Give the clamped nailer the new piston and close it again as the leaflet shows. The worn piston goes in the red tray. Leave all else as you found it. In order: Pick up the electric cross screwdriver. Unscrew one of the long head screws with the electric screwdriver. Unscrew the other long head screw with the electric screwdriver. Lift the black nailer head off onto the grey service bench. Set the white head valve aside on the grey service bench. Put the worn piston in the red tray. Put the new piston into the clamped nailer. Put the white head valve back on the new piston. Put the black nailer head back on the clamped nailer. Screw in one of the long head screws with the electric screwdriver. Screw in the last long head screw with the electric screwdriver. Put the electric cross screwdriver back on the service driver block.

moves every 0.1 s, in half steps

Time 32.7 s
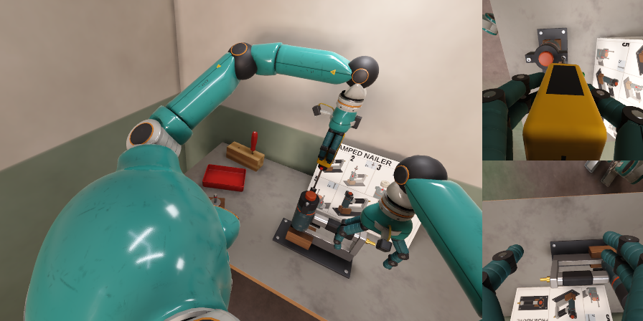C538 R584617324500600500412500547092t500445645i512554647m488554647e579571250 L575595388499600500555500584036t500528645i512475646m488475646e506544415

hold
hold
L500516502
hold
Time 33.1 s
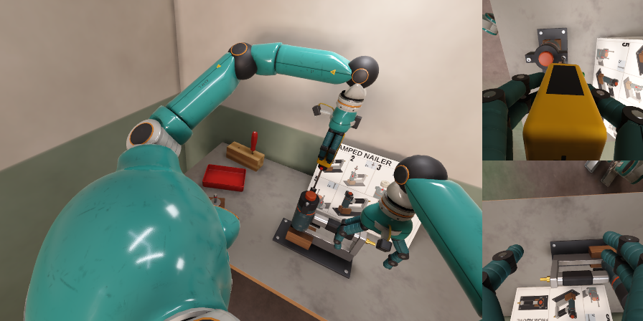C538 R584617324500600500412500547092t500445645i512554647m488554647e579571250 L575595388499600500555500584036t500528645i512475646m488475646e506544415

hold
hold
hold
hold
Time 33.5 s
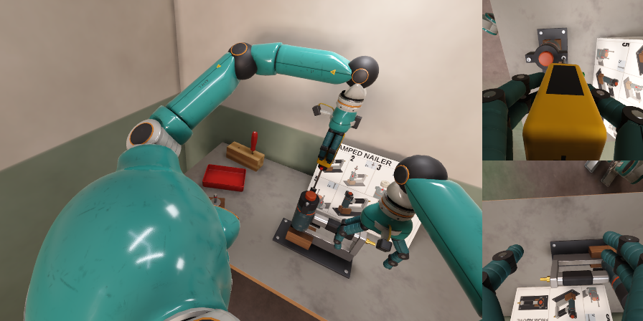C538 R584617324500600500412500547092t500445645i512554647m488554647e579571250 L575595388499600500555500584036t500528645i512475646m488475646e506544415

hold
hold
hold
hold
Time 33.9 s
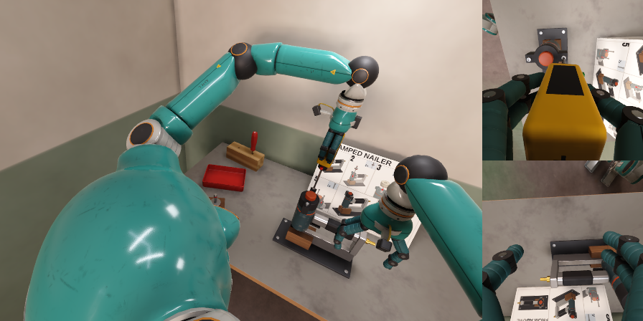C538 R584617324500600500412500547092t500445645i512554647m488554647e579571250 L575595388499600500555500584036t500528645i512475646m488475646e506544415

hold
hold
hold
hold
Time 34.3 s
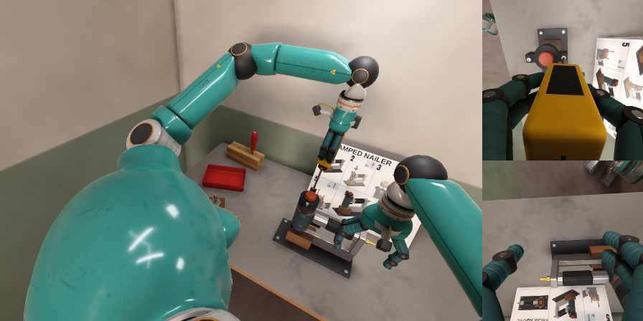C538 R584617324500600500412500547092t500445645i512554647m488554647e579571250 L575595388499600500555500584036t500528645i512475646m488475646e506544415

hold
hold
hold
hold
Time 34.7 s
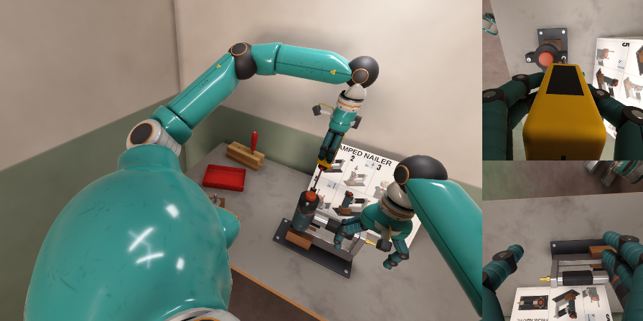C538 R584617324500600500412500547092t500445645i512554647m488554647e579571250 L575595388499600500555500584036t500528645i512475646m488475646e506544415

hold
hold
hold
hold
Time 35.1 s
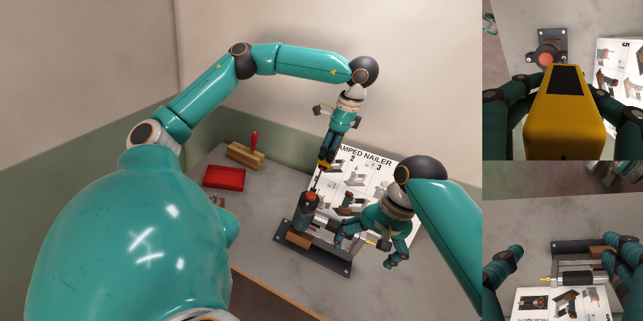C538 R584617324500600500412500547092t500445645i512554647m488554647e579571250 L575595388499600500555500584036t500528645i512475646m488475646e506544415

hold
hold
hold
hold
